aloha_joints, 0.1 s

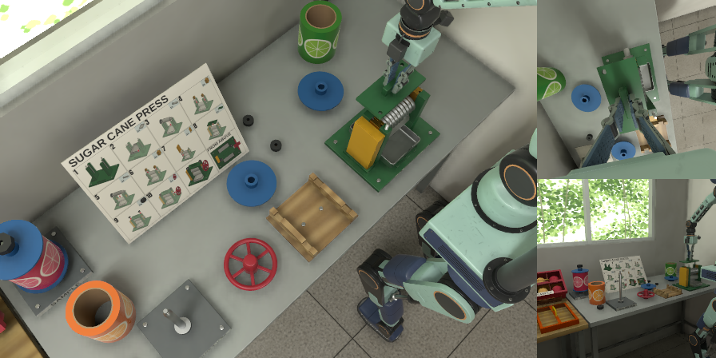R joints 10 7 7 126 -1 48 -96, 387 -21 1023, -1 0 -100, -100 -7 1, 14. Torso joints 387. Base. Camera 42 625 1982, 32 -25 -91, -63 -78 -1
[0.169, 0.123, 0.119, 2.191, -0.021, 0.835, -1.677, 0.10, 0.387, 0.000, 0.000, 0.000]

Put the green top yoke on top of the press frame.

[0.174, 0.075, 0.117, 2.255, -0.020, 0.818, -1.683, 0.05, 0.387, 0.000, 0.000, 0.000]
